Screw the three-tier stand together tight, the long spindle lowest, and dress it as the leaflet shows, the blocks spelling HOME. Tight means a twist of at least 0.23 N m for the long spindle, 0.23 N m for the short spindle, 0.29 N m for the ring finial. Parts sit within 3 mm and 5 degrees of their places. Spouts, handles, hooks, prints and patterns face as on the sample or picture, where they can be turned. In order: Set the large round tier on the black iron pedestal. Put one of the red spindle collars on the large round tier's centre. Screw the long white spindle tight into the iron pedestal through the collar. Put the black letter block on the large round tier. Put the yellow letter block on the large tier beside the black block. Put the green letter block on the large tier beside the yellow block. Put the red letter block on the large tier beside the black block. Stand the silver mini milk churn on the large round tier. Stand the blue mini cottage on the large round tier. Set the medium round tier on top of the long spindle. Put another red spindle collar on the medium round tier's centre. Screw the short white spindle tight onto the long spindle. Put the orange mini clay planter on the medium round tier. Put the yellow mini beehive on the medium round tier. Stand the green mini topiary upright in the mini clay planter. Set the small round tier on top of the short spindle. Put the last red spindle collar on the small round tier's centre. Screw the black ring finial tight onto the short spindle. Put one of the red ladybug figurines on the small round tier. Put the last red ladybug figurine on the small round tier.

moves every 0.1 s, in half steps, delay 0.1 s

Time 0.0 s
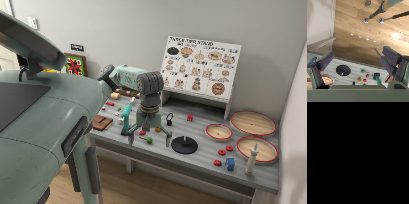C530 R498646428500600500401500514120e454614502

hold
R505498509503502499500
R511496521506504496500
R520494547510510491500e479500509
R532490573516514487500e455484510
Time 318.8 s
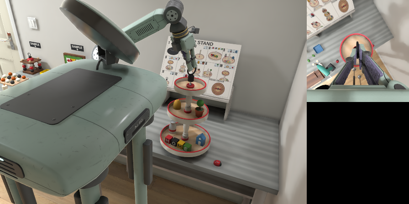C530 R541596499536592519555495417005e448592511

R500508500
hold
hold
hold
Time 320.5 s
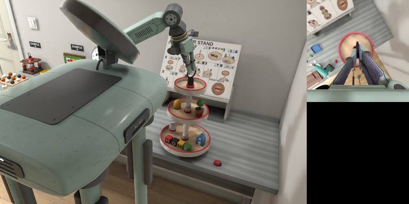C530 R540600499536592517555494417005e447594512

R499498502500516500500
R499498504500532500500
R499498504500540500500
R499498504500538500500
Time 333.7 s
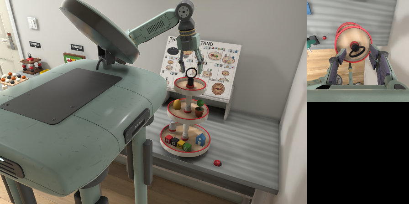C530 R542601500519598500593482469064e457592514

R500500500478386500500e502500501
R500500500478386500500e502500501
R500500500477386499500e502500501
R500500500477388499460e500500500
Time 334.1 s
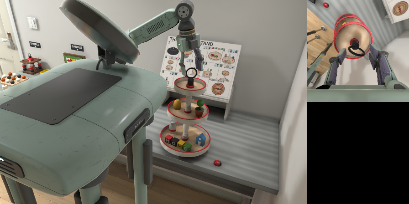C530 R542601500519598500586483549064e457592514

R500500500480410501460e502500501
R500500500487436501460e502500501
R500500500494466500460
R500500500498488499463
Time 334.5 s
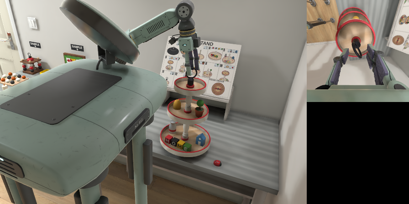C530 R542601500519598499545492589046e457592514

R498500499500498500500
hold
R500500500
R500500500502504501500
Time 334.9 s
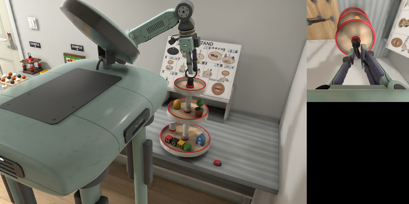C530 R542601500520598500542492590013e457592514

R500500500502510501500
R500500500502518501500
R500500500504528500500e513516516
R499500497509544499500
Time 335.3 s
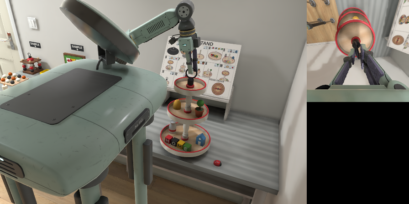C530 R542601501519598500548491587013e458593514

R499500497513564501500
R500500500517586500500e526524521
R499500502522604500500e516516513
R500502500522614500500e505506504
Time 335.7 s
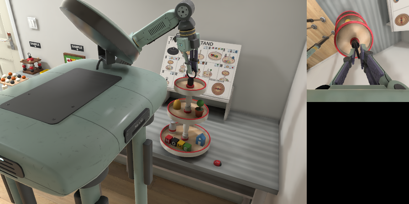C530 R542601500520598500585483550013e462597519

R498502499522612500500e500500500
R500502500523614501500e500500500
R500502500523614501500e500500500
R500500500523614501500e500500500
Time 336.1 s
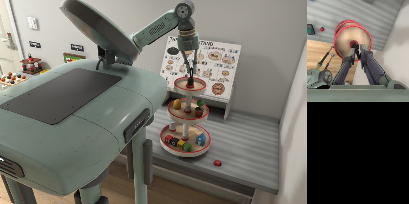C530 R542601500519598500594481471013e463598519

R499500502522616500500e498500499
R499500502522616500500e498500499
R499502502523616501500e498500499
R500502500524614499500e500500500
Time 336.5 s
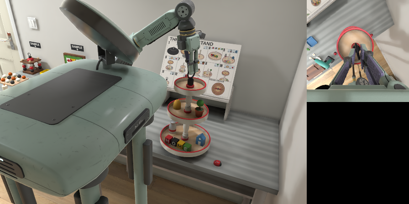C530 R542601500519598499543491410013e463598519

R500502500523614501500e500500500
R499500502522612500500e500500500
R499500502522614500500e500500500
R500500500522614500500e498500499
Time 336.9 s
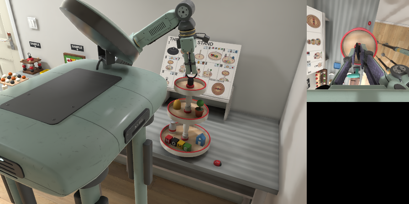C530 R542601500519598500465506407013e463598519

R500500500522614500500e500500500
R500500500523616501500e500500500
R500500500523616501500e500500500
R500500500522614500500e498500499
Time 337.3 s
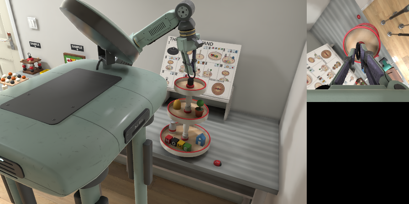C530 R542601500519598500409517463013e463598519

R502500501522614500500e498500499
R502500501522614500500e500500500
R500500500523616501500e500500500
R500500500522616500500e500500500
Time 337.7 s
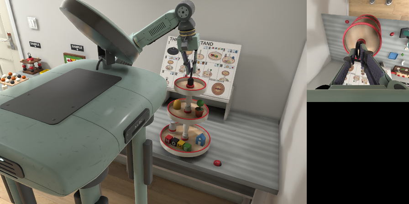C530 R542601500519598500411517543013e463598519

R500500500522612500496e500500500
R500500500522612498500e500500500
R501500498522610500496e500500500
R501500498517590500500e500500500
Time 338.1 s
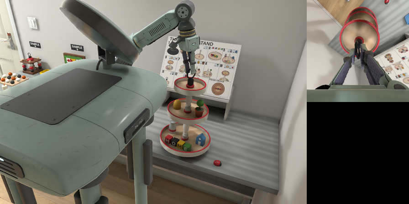C530 R542601501519598500470506595013e463598519

R501500498513564501540e500498500
R500500500504522500540
R500500500498488499540
R499500502492456499540
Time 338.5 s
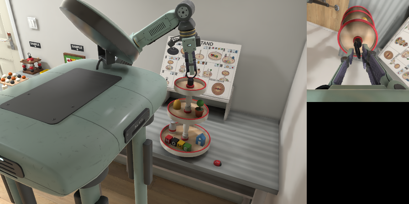C530 R542601500519598500506499600023e463598519

R500498500487436499500e470470473
R500498500483414500500e471468469
R500500500478394500500e482480480
R500500500478386500500e495496496
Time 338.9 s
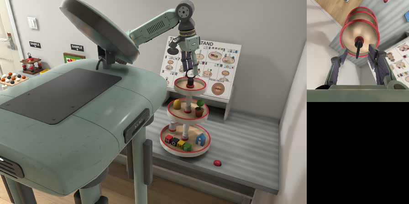C530 R542601500519598500455509589063e458593515

R500500500478388500500e500500500
R500500500478388500500e500502500
R500500500477386499500e500502500
R500500500477384499500e499502502
